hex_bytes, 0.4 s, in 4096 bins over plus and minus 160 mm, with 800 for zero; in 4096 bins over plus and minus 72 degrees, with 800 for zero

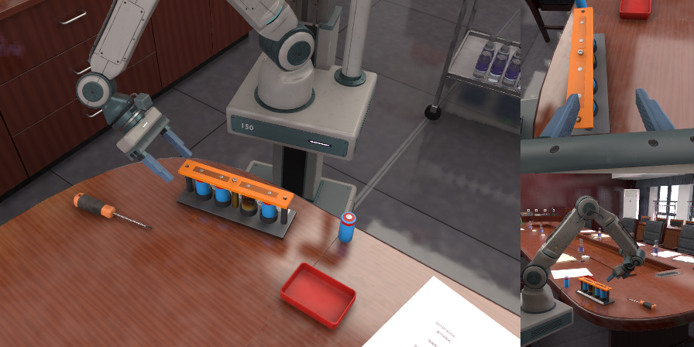R -177 780 805, 68 67 -29, -40 1 -92, 68. Camera 1682, 0 71 71, 100 0 0

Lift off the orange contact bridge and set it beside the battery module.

AE160CB567ED7BE806619
